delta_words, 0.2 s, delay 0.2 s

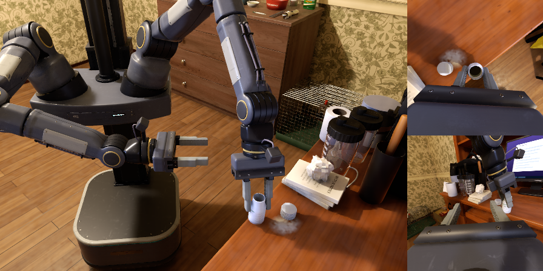R 0 489 621, 100 0 0, 0 0 -100, 70. L 125 544 493, 5 93 -38, -99 0 -12, 36. Camera 591, 0 58 82, 100 0 0

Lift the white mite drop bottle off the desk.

L left 3 up 42 away 13 close 35
